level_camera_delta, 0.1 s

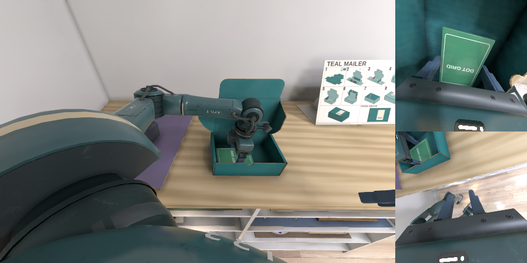R 368 311 143, -25 89 37, 96 28 -2, 36. L 143 455 377, -7 100 1, 0 1 -100, 90. Base. Head 47 41. Camera 478, 0 66 75, 100 0 0

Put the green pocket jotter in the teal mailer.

R500500500 L500507500500500500515 B500500500
